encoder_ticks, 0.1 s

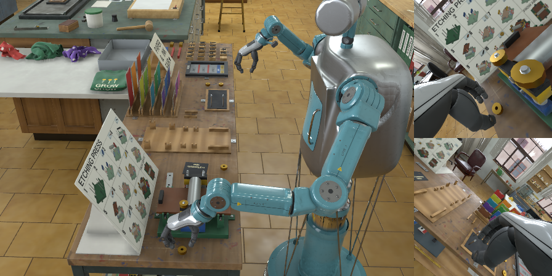R joints -11 55 44 136 65 -95 18, 345 -420 210, 0 0 -100, 100 0 0, 27, tips 14 26 124, 21 68 125, 4 68 125. L joints 37 51 -24 76 53 -57 4, 563 462 43, 0 0 -100, -100 -1 0, 38, tips 15 -20 124, 24 -73 125, 6 -73 125. Torso joints 350. Base. Camera 461 1332 949, 3 -85 -53, -100 -3 0
1923,2669,2544,3598,2791,971,2257,27,14,26,124,21,68,125,4,68,125,2466,2632,1774,2912,2650,1398,2097,38,15,-20,124,24,-73,125,6,-73,125,350,0,0,2048

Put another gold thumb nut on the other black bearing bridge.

1923,2669,2545,3598,2791,971,2258,27,15,26,124,21,67,125,4,68,125,2451,2615,1768,2902,2631,1424,2103,35,15,-23,124,24,-71,125,6,-71,125,350,0,0,2048
